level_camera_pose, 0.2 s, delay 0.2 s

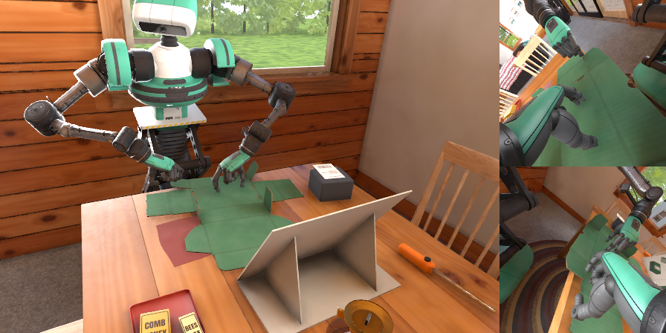R -272 583 1038, 7 100 2, 94 -7 33, 30, tips 16 16 107, 16 78 107, 6 44 74, -10 41 66, -22 39 59. L -50 582 1043, 2 100 -5, 94 0 35, 75, tips 15 -2 125, 24 -92 126, 6 -92 125, -10 -40 64, -21 -39 58. Base. Camera 607, 2 44 90, 100 -4 0
R432646510507600502594493533030t500500500i500500500m500500500r500500500l500500500 L488646511502600495594500535075t500500500i500500500m500500500r500500500l500500500 B500500500

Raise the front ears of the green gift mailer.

R438646513507600501596493528030t500499500l501500501 L496649511502600495596500529077t500501500i499499500m500499500r500500501l500500501
